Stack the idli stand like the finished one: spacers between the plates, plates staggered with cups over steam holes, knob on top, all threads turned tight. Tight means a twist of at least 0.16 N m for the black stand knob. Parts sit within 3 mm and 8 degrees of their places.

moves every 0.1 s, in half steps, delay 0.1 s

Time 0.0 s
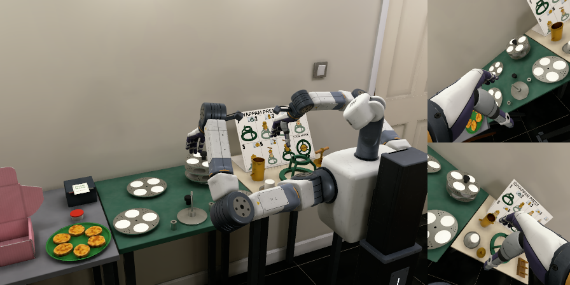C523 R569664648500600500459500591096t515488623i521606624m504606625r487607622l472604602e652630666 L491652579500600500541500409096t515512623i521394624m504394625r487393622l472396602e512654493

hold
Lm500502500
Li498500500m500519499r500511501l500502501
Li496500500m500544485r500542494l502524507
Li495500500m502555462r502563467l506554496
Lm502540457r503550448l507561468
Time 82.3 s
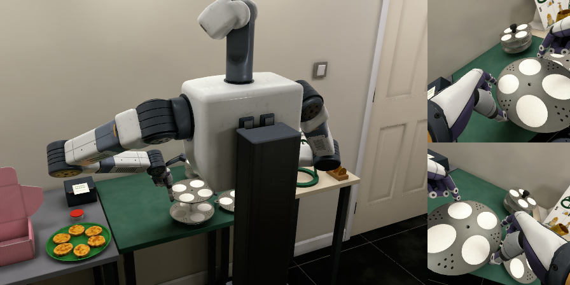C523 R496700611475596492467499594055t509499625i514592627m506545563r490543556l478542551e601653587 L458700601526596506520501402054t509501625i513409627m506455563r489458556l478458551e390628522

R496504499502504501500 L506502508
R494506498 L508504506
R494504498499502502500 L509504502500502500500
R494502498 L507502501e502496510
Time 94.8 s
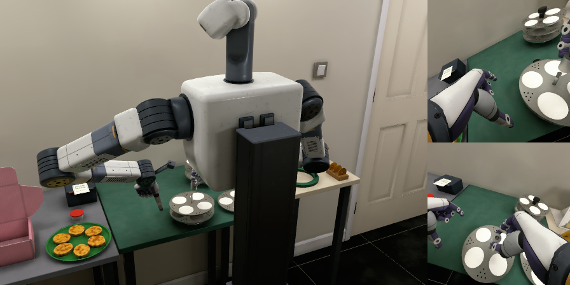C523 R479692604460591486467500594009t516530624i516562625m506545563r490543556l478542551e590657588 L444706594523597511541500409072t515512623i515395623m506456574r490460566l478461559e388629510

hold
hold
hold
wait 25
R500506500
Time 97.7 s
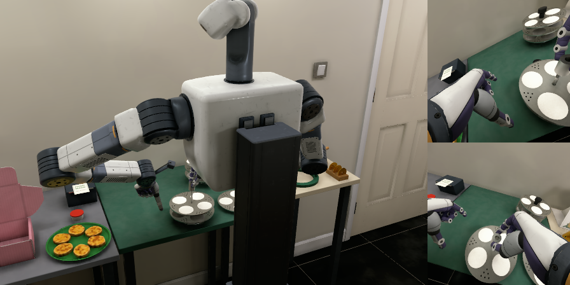C523 R479692604460590486467500594009t516530624i516562625m506545563r490543556l478542551e590657588 L444705594523597511541500409072t515512623i515395623m506456574r490460566l478461559e388629510

R500510503
R500514503
R502516501
R500514500
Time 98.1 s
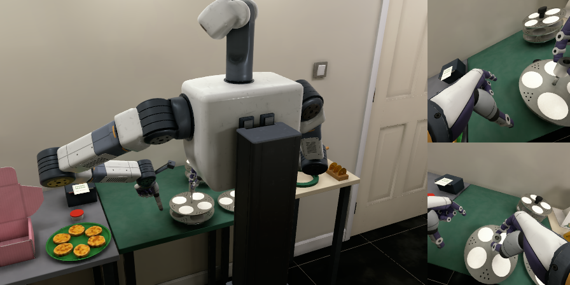C523 R479695604460590486467500594009t516530624i516562625m506545563r490543556l478542551e590658587 L444706594523597511541500409072t515512623i515395623m506456574r490460566l478461559e388629510

R498508499
hold
R500502500
hold
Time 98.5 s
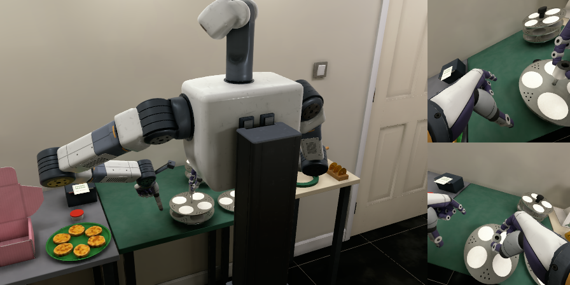C523 R478696604460590486467500594009t516530624i516562625m506545563r490543556l478542551e590658587 L444705594523597511541500409072t515512623i515395623m506456574r490460566l478461559e388629510

hold
hold
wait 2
R500510500
R500520500
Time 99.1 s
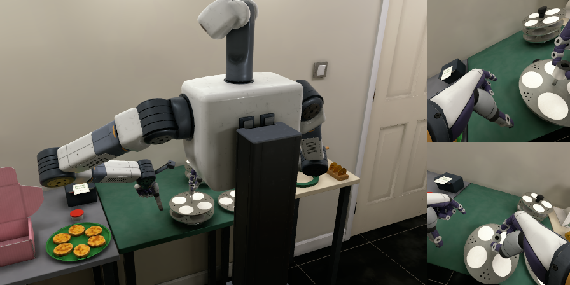C523 R478697604460590486467500594009t516530624i516562625m506545563r490543556l478542551e590658586 L444705594523597511541500409072t515512623i515395623m506456574r490460566l478461559e388629510

R500530500
R500534500t502514496i501489497e501504496
R501536498e500504497
R502530501
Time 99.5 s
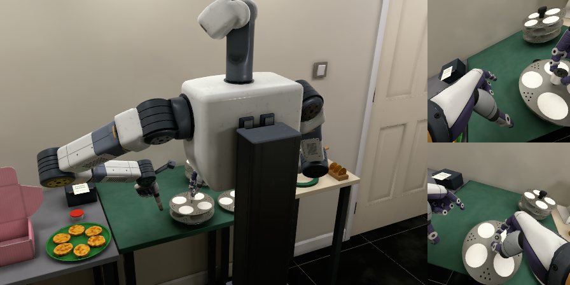C523 R478704604460590486467500594009t516530624i515563625m506545563r490543556l478542551e590659585 L444706594523597511541500409072t515512623i515395623m506456574r490460566l478461559e388629510

R500522500
R500514500
hold
hold
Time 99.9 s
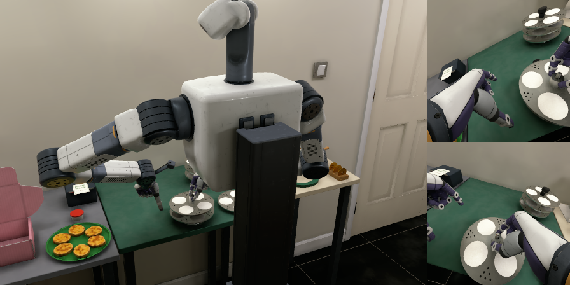C523 R478707604460590486467500594009t516531624i515563625m506545563r490543556l478542551e590660584 L444705594523597511541500409072t515512623i515395623m506456574r490460566l478461559e388629510

R500500500
hold
hold
hold
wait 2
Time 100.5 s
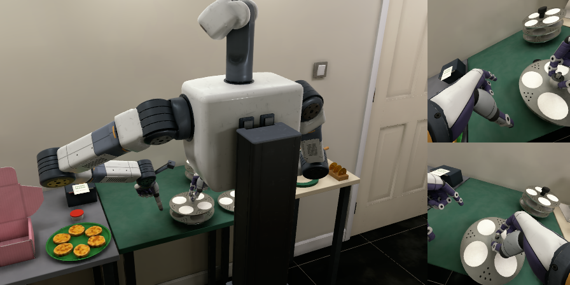C523 R478707604460590486467500594009t516531624i515563625m506545563r490543556l478542551e590660584 L444705594523597511541500409072t515512623i515395623m506456574r490460566l478461559e388629510

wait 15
Rt501512496i502487496
hold
hold
hold
hold
hold
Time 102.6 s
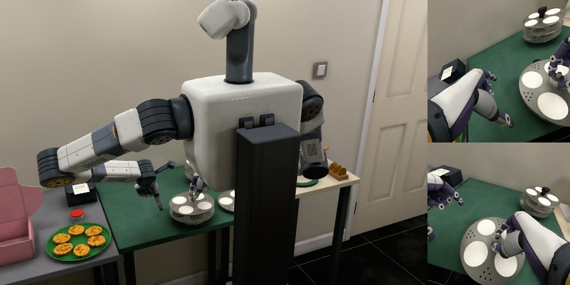C523 R478707604460590486467500594009t516531624i515563625m506545563r490543556l478542551e590660584 L444706594523597511541500409072t515512623i515395623m506456574r490460566l478461559e388629510

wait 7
Rt500507498i501492498
Rt500501500i500499500
Rt500498500i500502500
Rt500496500i500504500
Rt500492500i500508500m500500502r500499501l500499501
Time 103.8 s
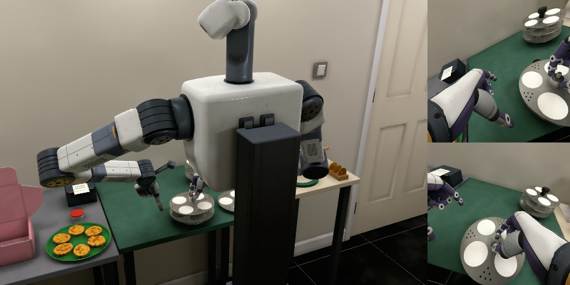C523 R478707604460590486467500594012t515529624i515565625m506545563r490543556l478542551e590660584 L444705594523597511541500409072t515512623i515395623m506456574r490460566l478461559e388629510

Rt500480500i500520500m500501504r500499502
Rt500472501i500529500m500500506r500498506l501498505
Rt500470500i500528499m500500506r500499504l501499503
Rm500499505l501499506
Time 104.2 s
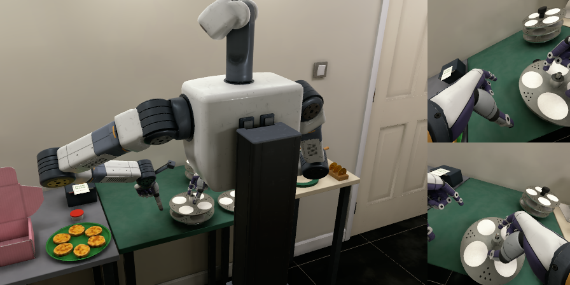C523 R479707604460590486467500594049t515504625i515591626m506545568r490541560l478540554e590660584 L444706594523597511541500409072t515512623i515395623m506456574r490460566l478461559e388629510

Rt500489498i500510498m500499504r500498503
Rm500499504r500498503l500499504
Rr500499503l500500502
hold
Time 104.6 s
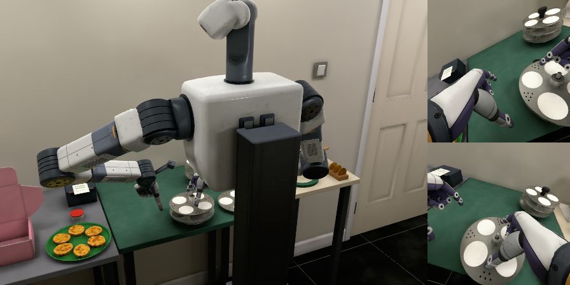C523 R479707604460590486467500594071t515489623i515606624m506544574r490539564l478539559e590660584 L444705594523597511541500409072t515512623i515395623m506456574r490460566l478461559e388629510

Rr500501501
R504498501t500499500r500501501 L500496500
R510496503r500501501 L500482500
R520494507 L505466504e492480506
R534496513501502498500r500500501 L514452512500504500500
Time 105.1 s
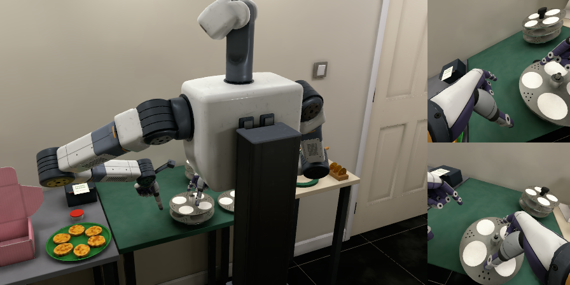C523 R480707605460590486467500594072t515487623i515606624m506544574r490540565l479539560e592659584 L444703594524597511541500409072t515512623i515395623m506456574r490460566l478461559e387627511

R545500518501504498500 L532446522500508500500
R557504522500506497500 L553448537500512500500
R567506526501508496500 L571458550500516500500e518500571
R575508530502512494500 L581470556500518500500e529504583
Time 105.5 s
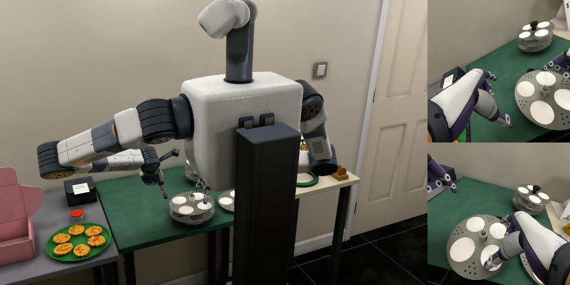C523 R491707609461591488470500595072t515487623i515606624m506544574r490540566l479539560e602654584 L452692599524597510535500406072t515513623i515395623m506456574r490460566l478461559e389625521

R579508531502514494500 L586482560500520500500e539508586
R580508529502514494500 L588490560500522500500e545508586
R579508528502514494500 L587496558500522500500e549506581
R579510528501516493500 L587500558501522498500e554506575
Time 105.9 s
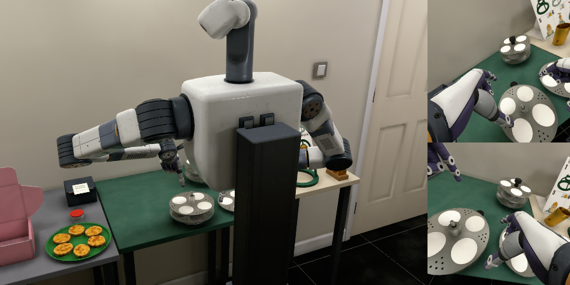C523 R506708615464593493479499598072t515487623i515606624m506544574r490540566l479539560e611650582 L469689611525597506522500402072t515513623i515395623m506456574r490460566l478461559e395626535

R579510531501516493500 L586508560501524498500e558506571
R580510529501516493500 L586518560501524498500e565506569
R580510529501516493500 L583530557501522498500
R578510529501514493500e534460500 L576544552500520500500
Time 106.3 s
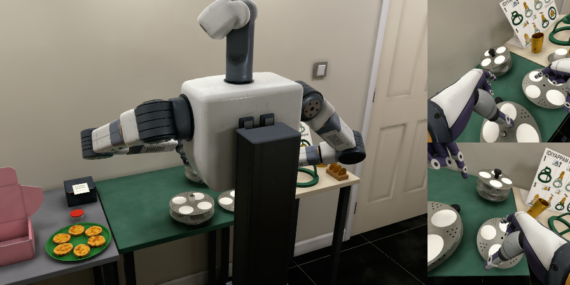C523 R526711622468595498492499600072t515487623i515606624m506544574r490540566l479539560e622640580 L490691625527596501502500400072t515513623i515395623m506456574r490460566l478461559e412628554

R578514529501512493500 L567562544500520500500
R570516528501510496500 L550578534501518498500
R561518523500508497500 L532586522501514498500
R548520517500506497500 L515578510503510500500e544526506
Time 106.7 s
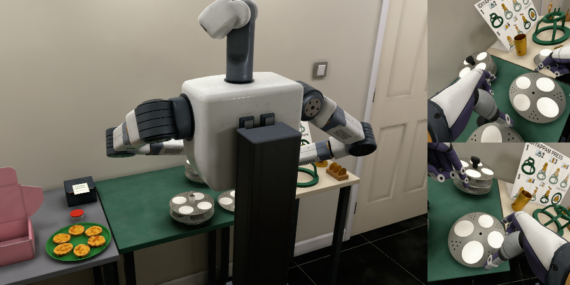C523 R542714628472596501500499600072t515487623i515606624m506544574r490540566l479539560e628633579 L504705634527596497487500401072t515512623i515395623m506456574r490460566l478461559e427634561

R533522510 L505568504503506500500
R519524506501502498500 L500552500
R507520504 L498536499500500500500
R502510501
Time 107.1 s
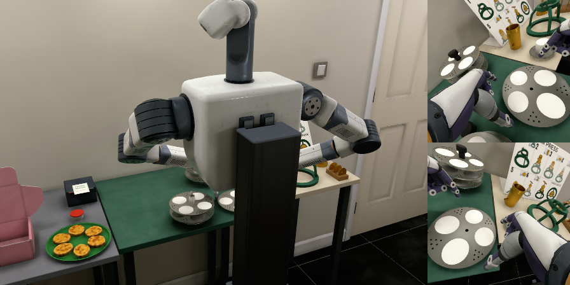C523 R548719630473596502503499600072t515487623i515606624m506544574r490540566l479539560e629633578 L505719635527596497483501401072t515512623i515395623m506456574r490460566l478461559e433638561

hold
hold
hold
hold
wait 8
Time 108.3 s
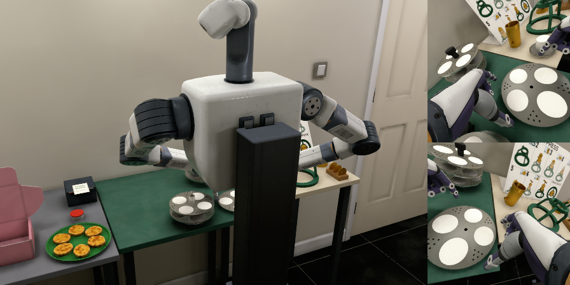C523 R549720631473596502503499600072t515487623i515606624m506544574r490540566l479539560e629633578 L505719635527596497483501401072t515513623i515395623m506456574r490460566l478461559e433638561

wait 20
R500502500 L500502500
R500510500 L500512500
R500522500 L500522500
R500530500 L498530499
R500534500 L501534498
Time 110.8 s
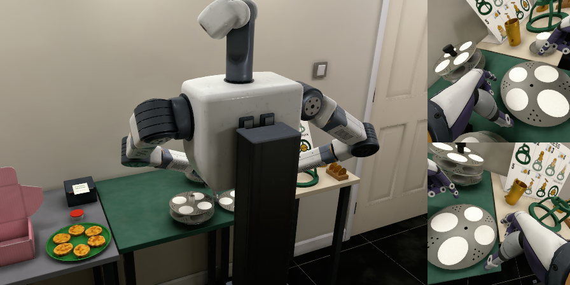C523 R549724631473596502503499600072t515487623i515606624m506544574r490540566l479539560e627636577 L505724635527596497483501401072t515513623i515395623m506456574r490460566l478461559e435640560

R493530499 L507530498
R487522500 L513522498
R486510501 L513512498
R489502501 L513504498
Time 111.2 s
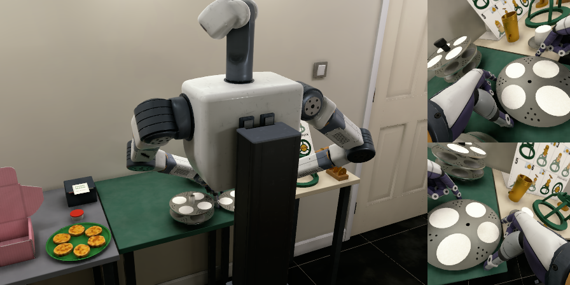C523 R546729631473596502503499600072t515487623i515606624m506544574r490540566l479539560e624640576 L507729634527596497483501401072t515513623i515395623m506456574r490460566l478461559e440643559

R493500499 L508500499
hold
hold
L500500500t501499501
hold
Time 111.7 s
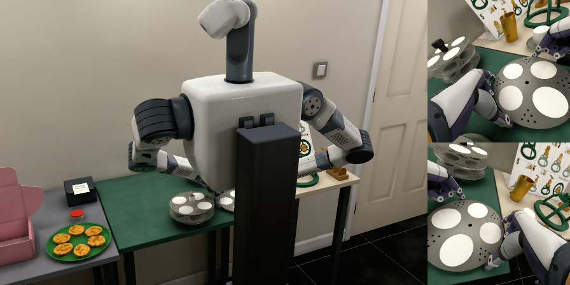C523 R546729631473596502503499600073t514487623i515606624m506544574r490540566l479539560e624640576 L508729634527596497483501401073t514513622i515394623m506456574r490460566l478461559e440643559

Rt502501500
Li501500500
Lt502498501
Rt501509502i500495502 Lt501492502i500507502
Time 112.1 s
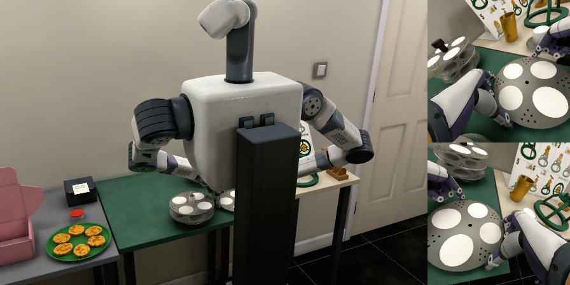C523 R546728631473596502503499600073t514487622i515606624m506544574r490540566l479539560e624640576 L508729634527596497483501401073t514513623i515394623m506456574r490460566l478461559e440643559

hold
Ri501500500 Lt501499500i500508502
Lt502497501i501510503
Lt502492502i501514503m500500497r500500497l501500497
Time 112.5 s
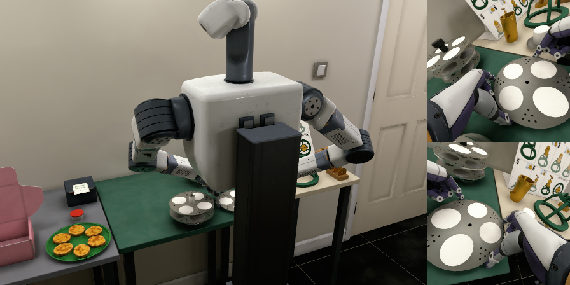C523 R546728631473596502503499600067t512492623i515605624m506544574r490540566l479539560e624640576 L508729635527596497483501401067t514510623i514398624m506456574r490460566l478461559e440643560

Lt501491503i501514503
Rt503502502i499491502 Lt501490503i501514502m500500497r500500497
Rt504507503i500486503m500500497r500501498l500500498 Lt502491502m500500497r500500497l501499498
Rt504510503i500485503r500500497l501500497 Lm500500497l501499498
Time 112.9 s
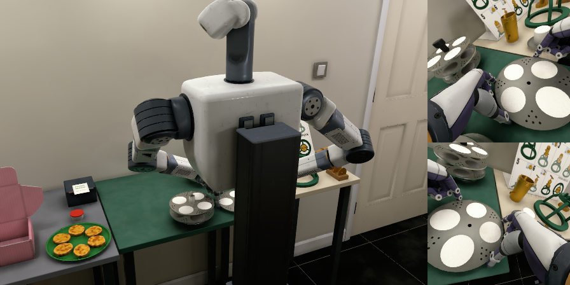C523 R546728630473596502502499600065t511492623i515601625m506544574r490540566l479539560e624640577 L507728635527596497484501401059t513506625i514407626m506456570r490460562l479461556e440643560

Rm500500497r500500497 Li502508500m500500497r500500497l500499498
Rt505510503i501490502m500500497r500500497l501501497 Lm500500497r500499497l500500498
Rm500500497r500500497
R494498500m500500497r500500497l500500498 L506498500t503491502i501508501m500500497r500499497l500499498
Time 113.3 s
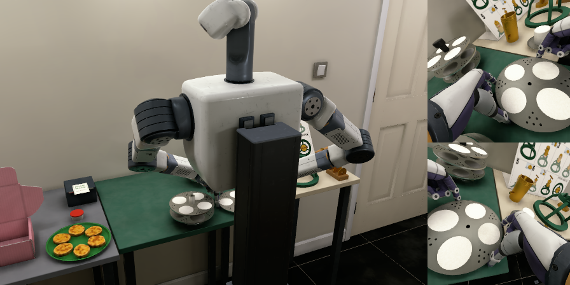C523 R546728631474596502503499600058t509496625i514594626m506544570r490540562l479540556e624640576 L507728635526596497484501401057t512505625i514410626m507456567r490459559l479460553e440642560

R494488500m500500497r500500497l500500498e502492510 L506488500t503493501i501506500m500500497
R494474500 L506474500t503495501i501504500m500499498r500499499
R494460500m500500497r500501497l500501498 L508460499t504497501i501502500m500499500r500499500e479482509
R494446500m500500497l500501498 L507446498t505499501i501500500m500500502r500499501l500500501
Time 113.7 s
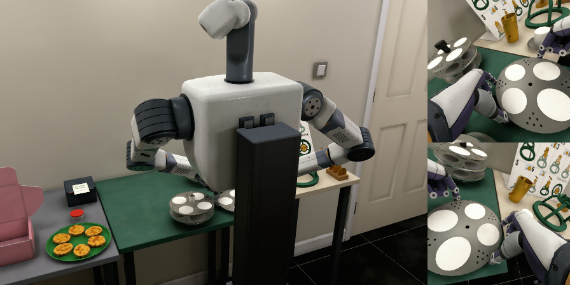C523 R546725631474596502503499600055t509498625i514592627m506544567r491540559l479540553e626637578 L507725635526596497483501401055t510503625i514411626m507456564r490458557l478459552e437640560

R493432499m500500497 L505432497t505500500i501499500m500500503r500500502l501501502
R488422498m500501498r499501499l500501499 L501422493498498499500m500501503r500501503l501501503
R477414493499496502500 L489412488498496499500t505500500i501499500m500501504r500501503
R462414486499494502500r499501499 L474414478500494500500r500501503l500501503e440462493
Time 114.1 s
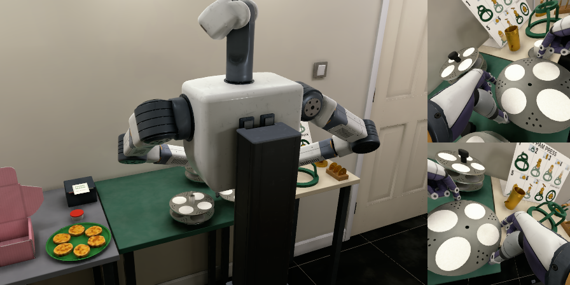C523 R545710630474596502502499600055t509499625i515592627m506545563r490541557l478542551e630629581 L506710634526596497484501401057t510505624i514409625m507456567r490459560l479460554e428634561

R444424479500492500500r500501499 L455426464501492498500t505500501i501499500m500500503r500500503e429466479
R430442472500488500500 L438442452500488497500t505500501m500500503l500500502
R418464467500486500500e463538519 L428464446498486499500r500500502
R412482464499484502500r500501500 L423480442498484499500l500500501
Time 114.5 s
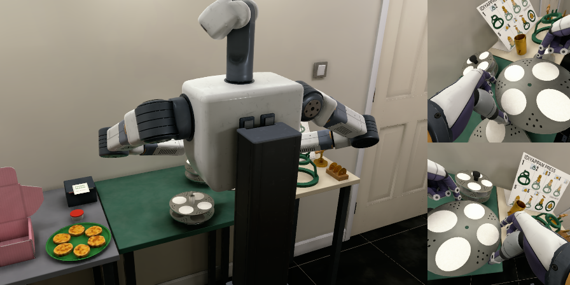C523 R533696625474597500494499600054t509499625i515592627m506545563r490542556l478542551e626632584 L494696626526596499492501400060t510507624i514408625m507457571r490459563l479460557e411629553

R409492465499484502500 L423492442498484499500t505498501m500500501
R408496463499484502500 L422496441498484499500t505497501i500502500e438494428
R411496463502484501500 L423498442500484500500m500500499r500500499e443490428
R415498464502486501500 L426498445500484500500l501500499e450490429
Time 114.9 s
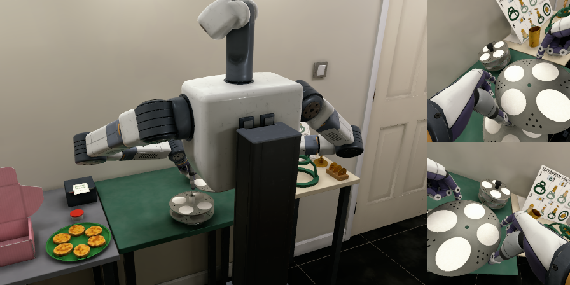C523 R515695618474596496482499598054t509499625i515592627m506545563r490543556l478542551e614644587 L476695614526597502503501400060t509507624i514408625m506457572r490459564l478461558e398628537

R421498467499488502500 L432498450500486497500e456490431
R431500473499488502500 L444500458500488497500t505498501i501501501e467492440
R446508477500490500500 L459508468500490500500t505499501i501500501e479496453
R463514484500494500500 L474514478500494500500t506499501m500500501r500500501l500500501
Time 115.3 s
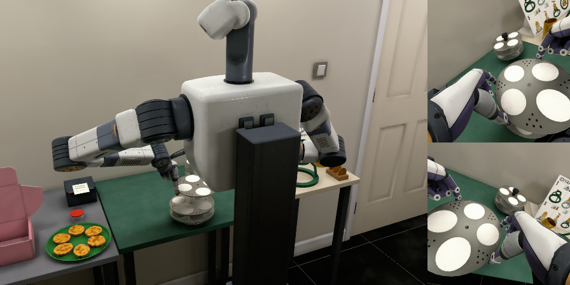C523 R500696611474596494473499596054t509499625i515592627m506545563r490543556l478542551e602651588 L462695604526596504513501401060t509507624i514407625m507457571r490459563l479461557e390626524

R479520490 L489520488t506497501i501502500
R490518497 L498518496t506492502i502507500m500499500r499500500l500499500
R494510498 Lt505489503i501510501m500500497r500500497l500500498
Lt505492502i501507501
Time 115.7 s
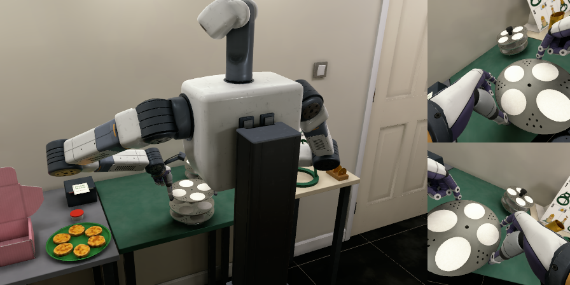C523 R497699610475597493471499596054t509499625i515592627m506545563r490543556l478542551e600653587 L458699601526596505515501401059t510506624i514408625m506457572r490459564l479460558e390627522

Lt505494501i501505500m500500497r500500497l500500498
Lt505496501i501504500m500500497r500499497l501499498
L507498501i501503500m500499498l500499498
Lt505498501i501502501r500499500
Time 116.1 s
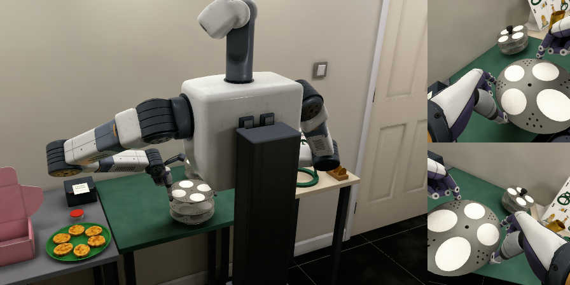C523 R497700610475597493471499596054t509499625i514591627m506545563r490543556l478542551e600653587 L458700601526596505515501401057t509505624i514410625m507456567r490459559l479460554e390627522

Lt505498501i501500501m500500502r500500502l500500501
R497498500 L506500505t505499501m500501503r500501503l501501502
R496500502500504503500 L506500508500502500500i501501500m500501503r500501503l501501503
R496502502 L505500510500504500500t506495501i502504500m500500502
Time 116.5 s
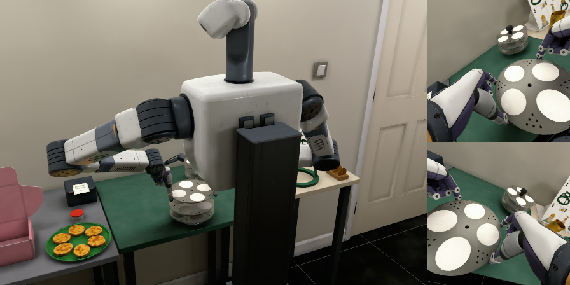C523 R497700610475596494472499596054t509499625i514591627m506545563r490543556l478542551e600653587 L458700602526597504514501401059t509507624i514408626m507457569r490459562l479460556e390627522

R497502500500504500500 L506502508501504498500t506490502i502509500m500499499r499500499l500500499
R497504500500504500500 L508504506t506491502i502507501m500500497r500500497l500500498
R497506500 L506506505501502498500t506495502i501504501m500500497
R496504499 L507506504t506497501i501502500m500500498r500499498l500499498
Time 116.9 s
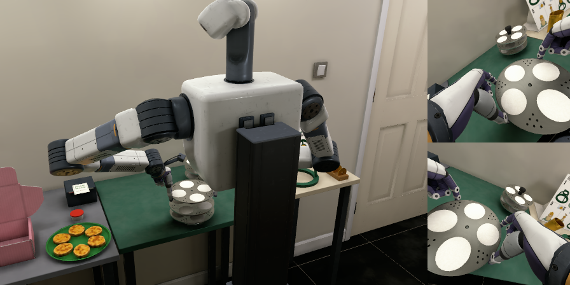C523 R497701611475597494474499597054t509499625i514592627m506545563r490543556l478542551e600654586 L458701603526597504512501401056t509504624i514410626m507456568r490459561l479460555e391627523

R496502499 Lt506498501i501501500r500499500l500499500
L507500501498500499500m500500501
Lt506499501i501501500m500500503r500500502l500500502
Li501501500r500501502l501501502
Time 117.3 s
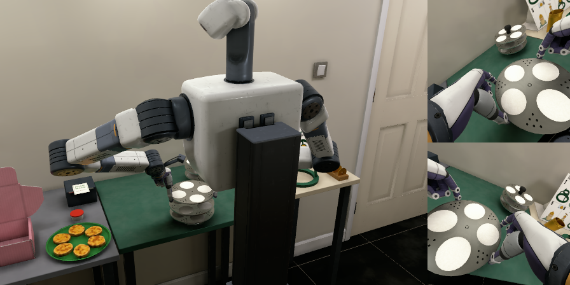C523 R497702611475597494474499597054t509499625i514592627m506545563r490543556l478542551e600654586 L458702604526597504512501401058t509506624i514409625m507456567r490458560l478460554e391628523

Li501500500m500500503r500501503l501501502
Ll500501502
Lm500500502
R496500499 Lt506499500m500500502r500500501l500500501
R496502499 L506502500
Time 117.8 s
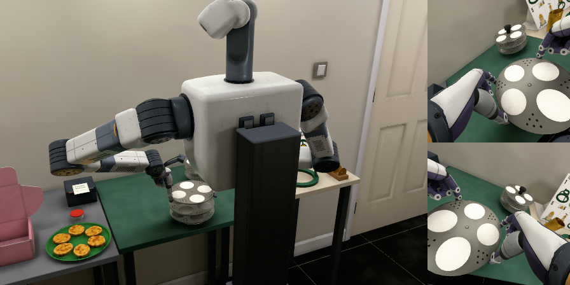C523 R497702611474597494474499597054t509499625i514591627m506545563r490543556l478542551e600654586 L458702604526597504512501401059t510506624i514408625m506456572r490460564l478461558e391628524

R495506496 L506506500r500500501l501500501
R495508496499502502500 L507506501t505499501
R497508497 L506506502l500500501
R496508499 L504508501m500500501
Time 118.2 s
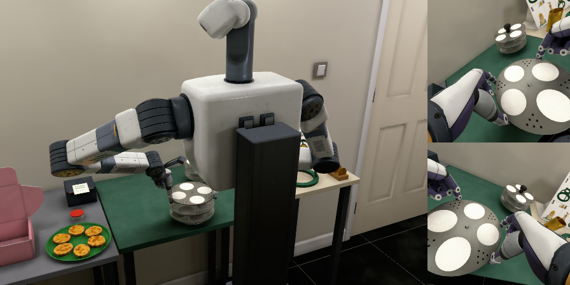C523 R497704611474596494475499597054t509499625i515591627m506545563r490543556l478542551e599655585 L458704604526596504512501401060t510508623i514408625m506456573r490460564l479461558e391629524

R496508499 L506508500
R496506499e496502505 L506506500r500500501
Re496500505 L506502502
R496500499
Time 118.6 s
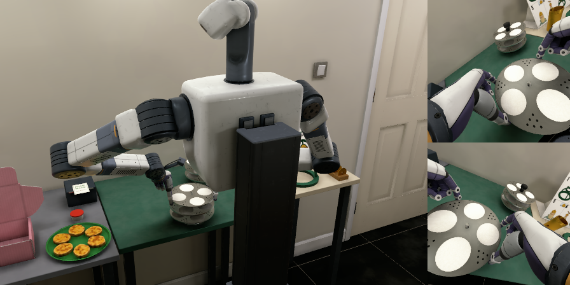C523 R497705611474596494475499597054t509499625i515591627m506545563r490543556l478542551e599655585 L458705604526596504512501401060t510507624i515408625m506456573r490460565l479461559e392630523

L504500501
hold
hold
R505494494 L504498498
